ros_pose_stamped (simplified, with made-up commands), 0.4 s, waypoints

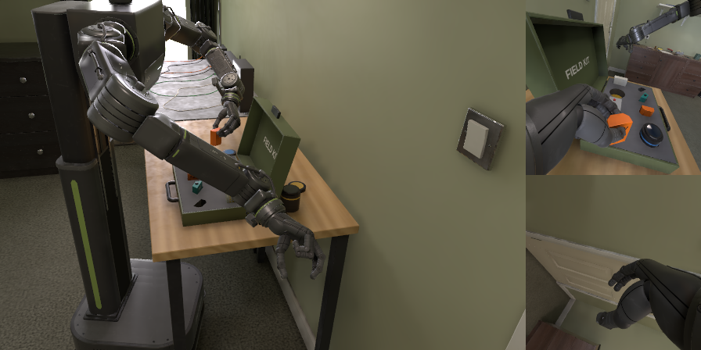R 540 -550 922, 8 -82 -56, 100 8 1, 44, tips 12 11 105, 20 68 105, 6 67 106, -9 34 55, -18 32 49. L 292 82 931, -54 -56 -62, -73 69 1, 15, tips 13 -27 104, 20 -55 105, 5 -55 105, -8 -36 47, -18 -35 43. Base. Camera 477 -1175 1485, -2 87 -49, 100 5 4
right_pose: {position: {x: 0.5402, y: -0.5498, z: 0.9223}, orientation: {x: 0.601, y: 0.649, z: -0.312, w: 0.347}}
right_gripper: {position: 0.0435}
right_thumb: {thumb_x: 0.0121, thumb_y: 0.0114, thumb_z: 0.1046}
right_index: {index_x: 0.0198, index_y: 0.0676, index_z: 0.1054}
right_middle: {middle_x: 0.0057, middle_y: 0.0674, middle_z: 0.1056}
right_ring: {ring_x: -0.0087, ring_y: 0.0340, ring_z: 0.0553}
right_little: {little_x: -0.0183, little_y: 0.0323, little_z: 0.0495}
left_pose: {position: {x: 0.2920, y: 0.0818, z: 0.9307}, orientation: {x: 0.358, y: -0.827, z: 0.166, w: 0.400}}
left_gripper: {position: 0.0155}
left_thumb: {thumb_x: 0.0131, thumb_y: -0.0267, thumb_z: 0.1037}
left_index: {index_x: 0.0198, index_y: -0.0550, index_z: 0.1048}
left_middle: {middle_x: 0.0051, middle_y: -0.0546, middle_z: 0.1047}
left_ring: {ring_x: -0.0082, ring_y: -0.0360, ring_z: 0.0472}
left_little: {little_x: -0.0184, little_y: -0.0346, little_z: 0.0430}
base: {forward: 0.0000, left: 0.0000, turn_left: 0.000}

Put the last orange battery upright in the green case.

right_pose: {position: {x: 0.5408, y: -0.5502, z: 0.9219}, orientation: {x: 0.601, y: 0.649, z: -0.312, w: 0.347}}
right_thumb: {thumb_x: 0.0122, thumb_y: 0.0115, thumb_z: 0.1046}
right_index: {index_x: 0.0196, index_y: 0.0684, index_z: 0.1054}
right_middle: {middle_x: 0.0056, middle_y: 0.0682, middle_z: 0.1056}
right_ring: {ring_x: -0.0088, ring_y: 0.0341, ring_z: 0.0547}
right_little: {little_x: -0.0174, little_y: 0.0322, little_z: 0.0490}
left_pose: {position: {x: 0.2756, y: -0.0831, z: 0.9431}, orientation: {x: 0.427, y: -0.792, z: 0.205, w: 0.387}}
left_gripper: {position: 0.0004}
left_thumb: {thumb_x: 0.0139, thumb_y: -0.0392, thumb_z: 0.0994}
left_index: {index_x: 0.0193, index_y: -0.0494, index_z: 0.1032}
left_middle: {middle_x: 0.0049, middle_y: -0.0477, middle_z: 0.1020}
left_ring: {ring_x: -0.0083, ring_y: -0.0357, ring_z: 0.0474}
left_little: {little_x: -0.0181, little_y: -0.0346, little_z: 0.0430}
base: {forward: -0.0001, left: 0.0000, turn_left: 0.000}
